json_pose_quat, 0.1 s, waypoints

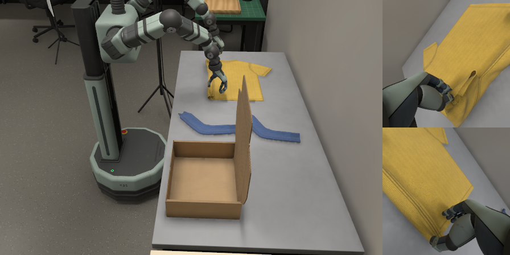R 531 -147 831, -37 0 -93, 93 -1 -37, 50, tips 12 7 103, 18 69 109, 3 69 106, -11 70 102. L 531 146 868, -34 0 -94, -94 0 34, 0, tips 13 -37 102, 18 -48 105, 5 -45 104, -10 -42 102. Base. Camera 458 -1559 1702, -3 78 -63, 100 3 0
{"right": {"position": [0.531, -0.147, 0.831], "rotation": [0.132, -0.697, -0.692, 0.132], "gripper": 0.050, "thumb": [0.012, 0.007, 0.103], "index": [0.018, 0.069, 0.109], "middle": [0.003, 0.069, 0.106], "ring": [-0.011, 0.070, 0.102]}, "left": {"position": [0.531, 0.146, 0.868], "rotation": [0.122, 0.696, -0.697, -0.119], "gripper": 0.000, "thumb": [0.013, -0.037, 0.102], "index": [0.018, -0.048, 0.105], "middle": [0.005, -0.045, 0.104], "ring": [-0.010, -0.042, 0.102]}, "base": [0.000, 0.000, 0.000]}

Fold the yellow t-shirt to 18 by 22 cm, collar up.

{"right": {"position": [0.525, -0.144, 0.833], "rotation": [0.107, -0.702, -0.696, 0.105], "gripper": 0.052, "thumb": [0.012, 0.006, 0.103], "index": [0.018, 0.074, 0.107], "middle": [0.003, 0.071, 0.106], "ring": [-0.011, 0.071, 0.102]}, "left": {"position": [0.531, 0.147, 0.868], "rotation": [0.119, 0.697, -0.698, -0.117], "thumb": [0.019, -0.070, 0.080], "index": [0.016, -0.024, 0.093], "middle": [0.004, -0.036, 0.099], "ring": [-0.010, -0.041, 0.102]}, "base": [0.000, 0.000, 0.001]}
